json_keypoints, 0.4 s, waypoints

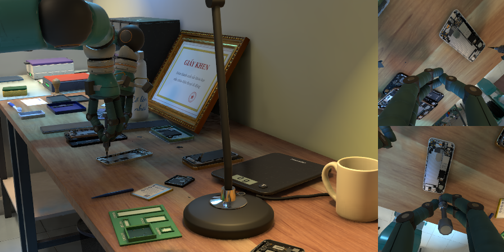R 514 -112 76, 0 0 -100, 43 -90 0, 4, tips 0 -11 145, 12 10 146, -12 11 145. L 581 20 57, -28 -12 -95, -70 -65 29, 0, tips 0 4 144, 12 -4 146, -12 -4 146. Base. Camera 172 -1256 391, 43 87 -25, 90 -45 -2
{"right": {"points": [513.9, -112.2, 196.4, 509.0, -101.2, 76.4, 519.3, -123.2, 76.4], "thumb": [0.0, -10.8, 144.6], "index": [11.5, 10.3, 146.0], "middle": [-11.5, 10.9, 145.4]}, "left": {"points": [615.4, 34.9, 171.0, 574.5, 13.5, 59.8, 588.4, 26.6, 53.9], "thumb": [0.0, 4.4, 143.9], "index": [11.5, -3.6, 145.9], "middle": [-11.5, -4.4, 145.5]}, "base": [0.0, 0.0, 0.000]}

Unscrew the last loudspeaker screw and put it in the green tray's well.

{"right": {"points": [516.1, -112.9, 188.4, 515.3, -103.1, 68.4, 516.5, -123.1, 68.4], "thumb": [0.0, 8.9, 133.9], "index": [11.5, -6.5, 138.3], "middle": [-11.5, -5.8, 137.8]}, "left": {"points": [616.0, 34.5, 169.9, 575.0, 13.1, 58.7, 589.0, 26.2, 52.8], "thumb": [0.0, 3.3, 143.9], "index": [11.5, -3.0, 145.6], "middle": [-11.5, -4.1, 145.5]}, "base": [0.5, 0.0, 0.000]}
